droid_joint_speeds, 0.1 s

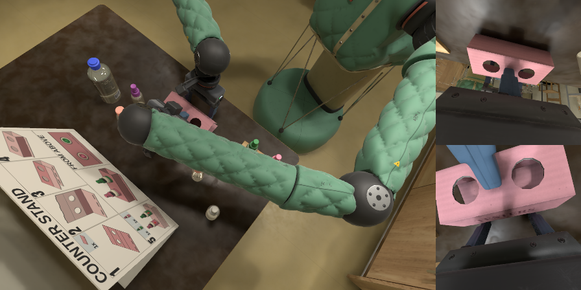R joints 84 27 -87 108 75 -86 58, 731 53 14, 19 8 -98, 40 -92 0, 80. L joints 84 31 -82 80 123 -104 79, 796 82 68, -59 -26 -77, 40 -91 0, 0. Torso joints 456. Camera 922 398 731, -24 -27 -93, -88 46 9

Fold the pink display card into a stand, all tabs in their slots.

[0.00, 0.00, 0.00, 0.00, 0.00, 0.00, 0.00, 0.27, -0.03, 0.02, 0.00, 0.09, -0.01, 0.05, 0.05, 1.00, 0.000]
